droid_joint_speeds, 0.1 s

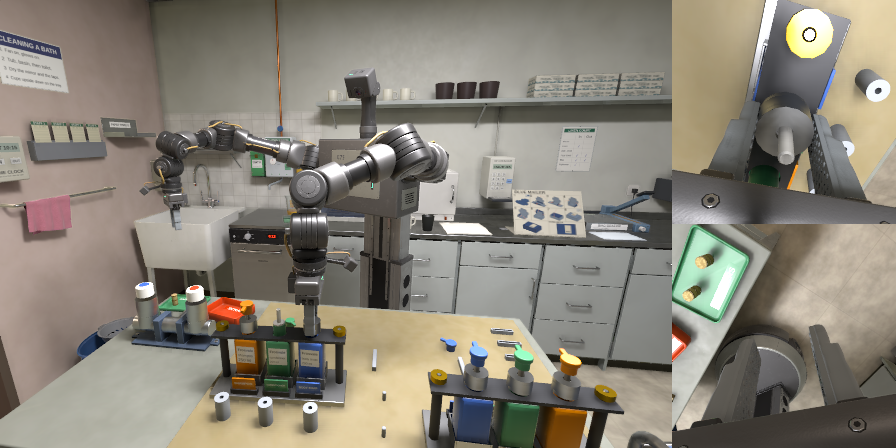R joints 114 44 -124 74 -78 21 131, 578 -469 253, 0 1 -100, -25 -97 -1, 38. L joints 101 17 -127 62 -65 25 83, 655 263 168, 0 0 -100, 81 58 0, 36. Torso joints 832. Base. Camera 1114 702 553, -75 -61 -25, -63 78 0

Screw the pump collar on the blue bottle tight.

[-0.02, 0.02, 0.00, 0.02, 0.02, -0.02, 0.01, 0.66, -0.03, 0.05, 0.09, 0.04, -0.02, -0.08, -2.03, 0.76, 0.011, 0.000, 0.000, 0.00]
